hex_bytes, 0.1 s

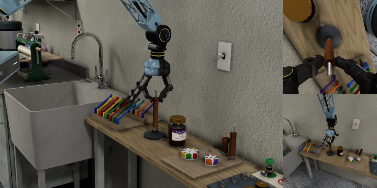R 67 432 1597, -2 100 4, -99 -1 -13, 17, tips 0 -23 175, 30 108 170, 0 18 177, -30 108 170. Camera 612, 0 25 97, 100 -1 0

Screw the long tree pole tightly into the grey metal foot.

7FC7DE7FF800800800FBF800800800800800800800800800800800800
